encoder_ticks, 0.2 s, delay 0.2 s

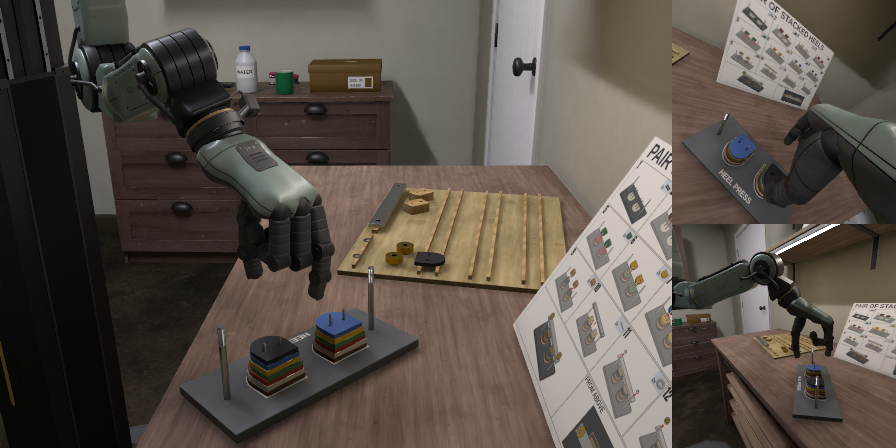R joints 43 1 104 14 -70 -23, 483 -285 135, 0 -1 -100, 94 -35 1, 49, tips 20 10 149, 19 103 150, 8 52 89, -13 49 79. Torso joints 826. Base. Camera 737 -925 452, -27 90 -35, 96 28 -2
2534,2054,3232,2206,1254,1784,49,20,10,149,19,103,150,8,52,89,-13,49,79,826,0,0,2048

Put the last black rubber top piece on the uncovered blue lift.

2529,2061,3238,2253,1216,1711,49,20,10,149,19,103,150,8,52,89,-13,49,79,826,0,0,2048
